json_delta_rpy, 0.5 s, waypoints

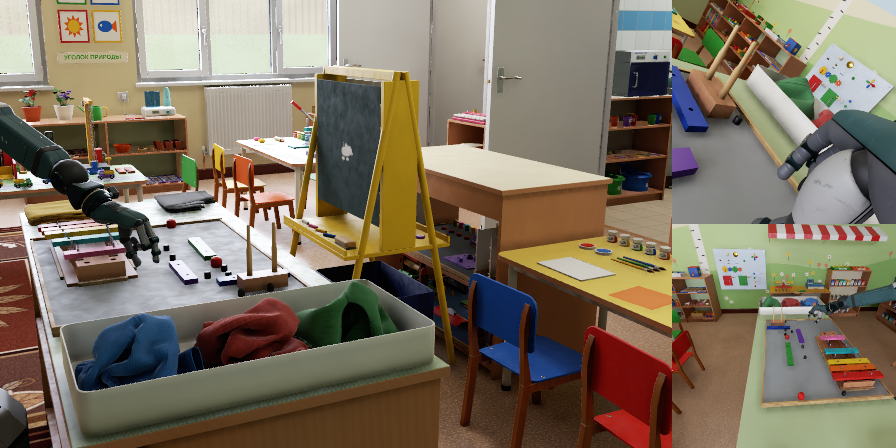R 679 535 86, 18 26 -95, 81 50 29, 26, tips 15 19 124, 15 76 125, 7 43 74. Base. Camera 2176 267 534, -88 41 -25, 43 90 0

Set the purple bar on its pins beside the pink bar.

{"arm": {"position": {"x": -41.8, "y": 45.3, "z": -12.8}, "rotation": {"roll": -21.0, "pitch": -10.1, "yaw": 25.1}, "thumb": {"thumb_x": 0.2, "thumb_y": -0.3, "thumb_z": 0.0}, "index": {"index_x": 0.0, "index_y": 0.1, "index_z": 0.0}, "middle": {"middle_x": 0.0, "middle_y": 0.0, "middle_z": 0.1}}}
